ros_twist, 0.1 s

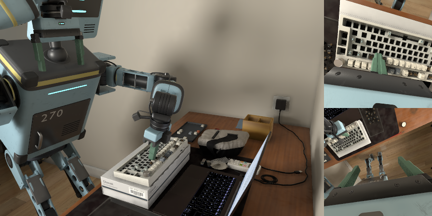R 399 -149 1216, 1 0 -100, 0 -100 0, 110. L 528 71 869, -25 -5 -97, -18 98 0, 0. Base. Camera 1073 -561 1319, -59 75 -31, 79 61 -2

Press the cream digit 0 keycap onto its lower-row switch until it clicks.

right_twist: {linear: {x: 0.000, y: 0.000, z: 0.000}, angular: {x: 0.00, y: 0.00, z: 0.00}}
right_gripper: {position: 0.110}
left_twist: {linear: {x: 0.000, y: 0.025, z: 0.064}, angular: {x: 0.00, y: 0.00, z: 0.00}}
left_gripper: {position: 0.000}
cmd_vel: {linear: {x: 0.000, y: 0.000}, angular: {z: 0.00}}
